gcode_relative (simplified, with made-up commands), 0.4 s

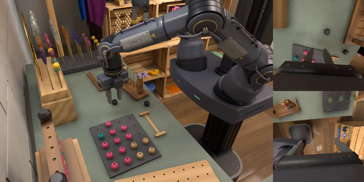R 230 -402 252, 1 0 -100, 0 -100 0, 110. L 526 -40 88, 0 0 -100, -99 -16 0, 34. Base. Camera 737 580 612, -36 -72 -60, -90 44 1

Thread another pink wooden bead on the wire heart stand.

T1 G91 G1 X-0.1 Y0.4 Z0.2
T2 G91 G1 X45.4 Y50.5 Z-28.3 A0.0 B0.3 C0.0 S34.0
